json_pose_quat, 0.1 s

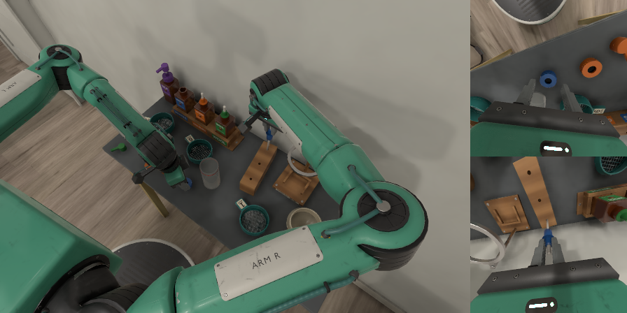R 646 -248 956, 21 -3 -98, 13 99 0, 13. L 422 -59 828, 13 -11 -99, 61 79 0, 54. Base. Camera 175 -392 1617, 44 25 -86, 49 -87 0
{"right": {"position": [0.646, -0.248, 0.956], "rotation": [0.105, 0.066, 0.992, -0.009], "gripper": 0.013}, "left": {"position": [0.422, -0.059, 0.828], "rotation": [0.080, 0.322, 0.943, -0.029], "gripper": 0.054}, "base": [0.000, 0.000, 0.000]}

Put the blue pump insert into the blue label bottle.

{"right": {"position": [0.647, -0.246, 1.011], "gripper": 0.010}}
